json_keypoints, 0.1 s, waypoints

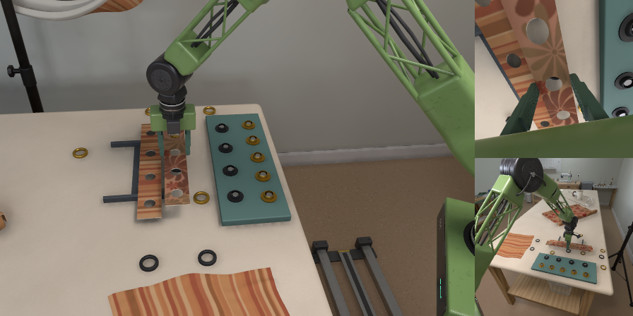R 884 4 56, 1 0 -100, -89 -46 -1, 57. Base. Camera 436 830 784, 24 -74 -62, -94 -34 4
{"arm": {"points": [882.7, 3.5, 175.6, 917.8, 21.5, 55.9, 849.6, -14.3, 55.3]}, "base": [0.0, 0.0, 0.000]}

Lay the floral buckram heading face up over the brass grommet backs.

{"arm": {"points": [821.8, -29.9, 175.6, 854.0, -12.5, 55.5, 788.5, -46.8, 55.7]}, "base": [-0.2, 0.4, 0.000]}
